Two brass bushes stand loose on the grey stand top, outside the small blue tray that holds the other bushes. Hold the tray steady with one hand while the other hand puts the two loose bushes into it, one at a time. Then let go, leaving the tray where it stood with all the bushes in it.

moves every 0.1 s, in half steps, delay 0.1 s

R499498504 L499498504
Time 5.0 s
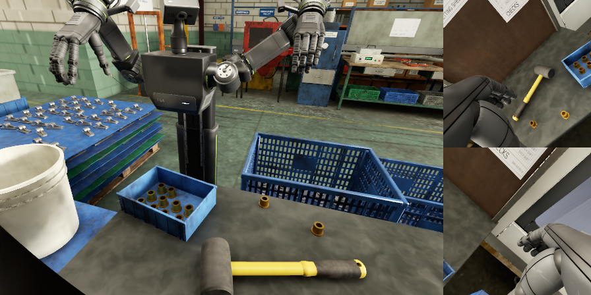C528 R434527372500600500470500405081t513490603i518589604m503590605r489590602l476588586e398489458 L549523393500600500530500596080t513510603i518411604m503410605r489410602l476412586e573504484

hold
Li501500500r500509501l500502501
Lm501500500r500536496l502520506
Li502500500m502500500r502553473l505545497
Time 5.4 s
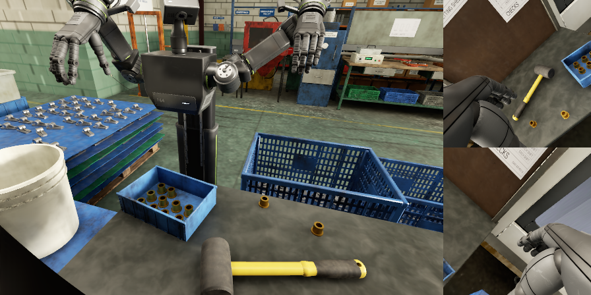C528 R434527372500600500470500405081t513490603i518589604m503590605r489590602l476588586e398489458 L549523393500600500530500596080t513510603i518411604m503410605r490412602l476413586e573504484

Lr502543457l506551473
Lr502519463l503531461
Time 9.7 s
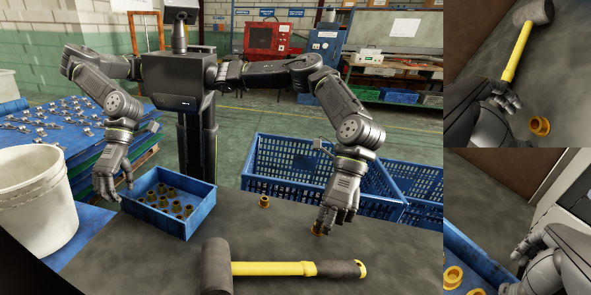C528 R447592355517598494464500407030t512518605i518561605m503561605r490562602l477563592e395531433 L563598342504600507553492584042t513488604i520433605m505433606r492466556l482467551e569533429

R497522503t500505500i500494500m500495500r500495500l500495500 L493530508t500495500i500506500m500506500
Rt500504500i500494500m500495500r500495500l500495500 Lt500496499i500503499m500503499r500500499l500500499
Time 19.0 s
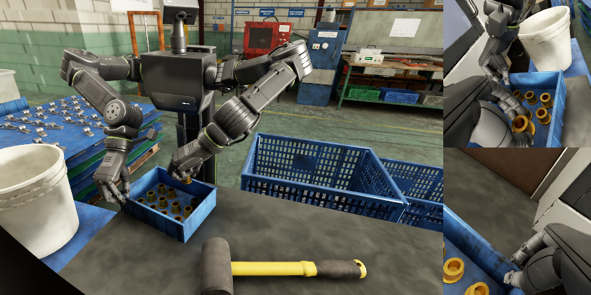C528 R446596354517598494464500407000t512531605i517544606m503544604r489540602l477541592e395533432 L481587366492597523597503523021t512479604i520445605m506444605r491466548l482466544e552524415

L495574502
L499556502
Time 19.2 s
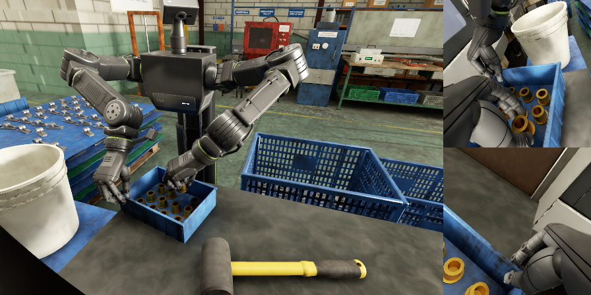C528 R446596354517598494464500407000t512531605i517544606m503544604r489540602l477541592e395534432 L479595366492597523598503522021t512479604i520445605m506444605r491466548l482466544e549526413

L502540501
hold
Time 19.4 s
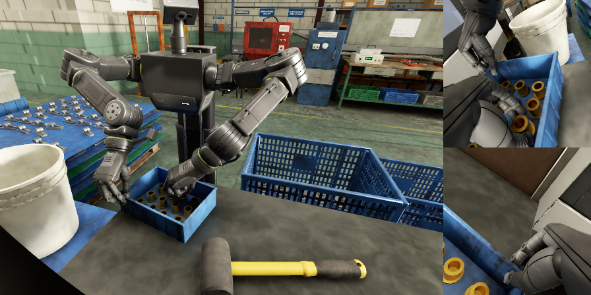C528 R446596354517598494464500407000t512531605i517544606m503544604r489540602l477541592e395534432 L479600366492597523598503522021t512479604i520445605m506444605r491466548l482466544e549529412

hold
Rt499512496 L499502502
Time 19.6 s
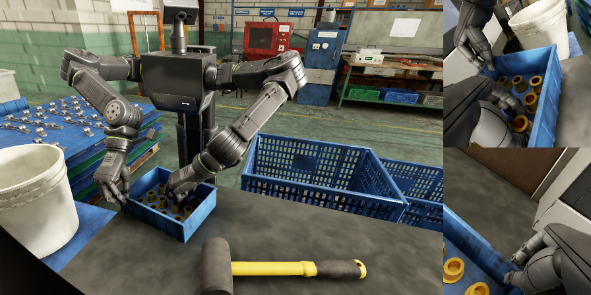C528 R446596354517598494465500407000t512531605i517544606m503544604r489540602l477541592e395534432 L479602366492597523598503522021t512479604i520445605m506444605r491466548l482466544e549530411

hold
hold
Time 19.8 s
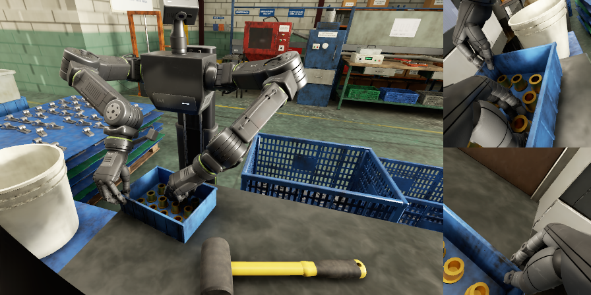C528 R446596354517598494465500407000t512531605i517544606m503544604r489540602l477541592e395534432 L479603366491597522598504522021t512479604i520445605m506444605r491466548l482466544e549530411

Lt501492499i500503499m499504499r500499500l500499500
L499496502t500497500i500501500m500501500
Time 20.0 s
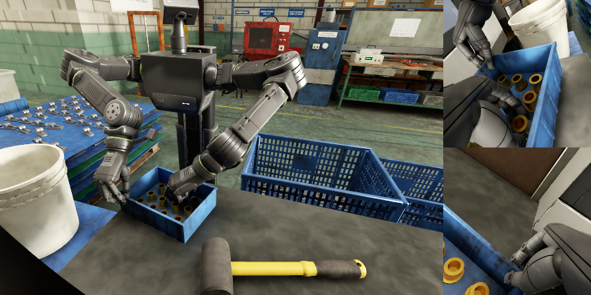C528 R446596354517598494465500407000t512531605i517544606m503544604r489540602l477541592e395534432 L479603366491597522598504522021t512479604i520445605m506444605r491466548l482466544e549530411

Lt500501500i500499500m500499500r500501500l500501500
L499492504i500498500r500501500l500501500
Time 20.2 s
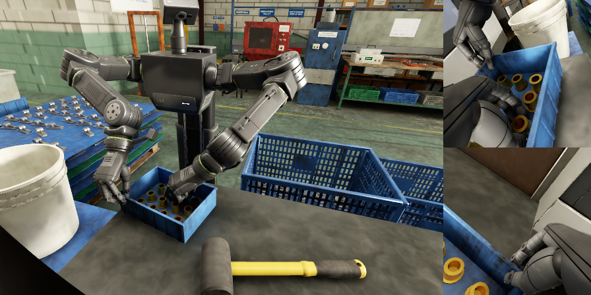C528 R446596354517598494465500407000t512531605i517544606m503544604r489540602l477541592e395534432 L479603366491597522598504522023t512479604i520445605m505443605r492465548l482465543e549530411

L499472504t500502500i500498500m500498500
L499448504t500502500i500497500m500497500
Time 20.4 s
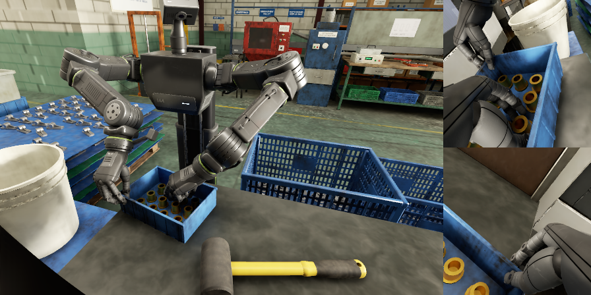C528 R446596354517598494465500407000t512531605i517544606m503544604r489540602l477541592e395534432 L479602366491597522598504522025t512480604i520444605m506442605r492466548l482466543e549530411

L504428506500498500500t500505500i500493500m500494500r500500501l501500501
L511416511501492498500t500511500i500488500m500489500r500500502
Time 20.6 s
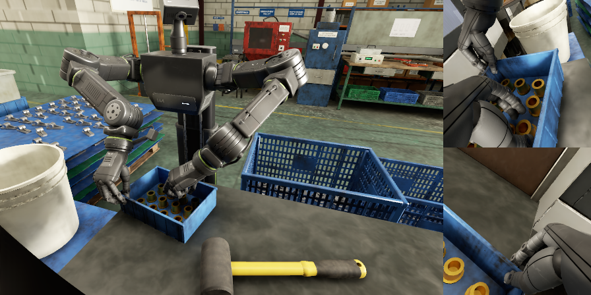C528 R446596354517598494465500407000t512531605i517544606m503544604r489540602l477541592e395534432 L479598366491597522598504522028t512482604i520442605m506440605r492466548l482466543e549529412

L533410521497482497500t500515500i500484500m500485500r500500504l500501504
L556408534496470494500t500511500
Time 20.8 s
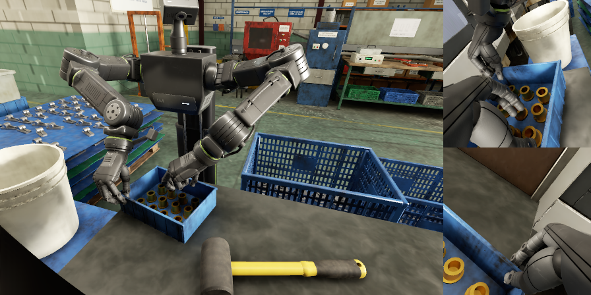C528 R446596354517598494465500407000t512531605i517544606m503544604r489540602l477541592e395534432 L480592366491597522597503524042t512488605i520434606m506433605r492466549l482467544e550526414

L569412543494464493500
L572422546495462492500r500500502l501500501e578474589
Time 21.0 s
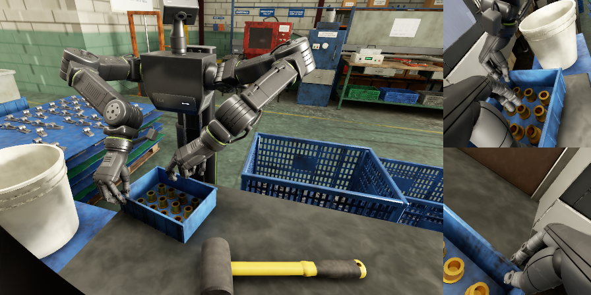C528 R446596354517598494465500407000t512531605i517544606m503544604r489540602l477541592e395534432 L485585369491598520595502532057t512496605i520426606m506425605r492466552l482467547e555522419

L562440540496466494500l501500501e564488575
L546456532498474495500r500500502l501500501
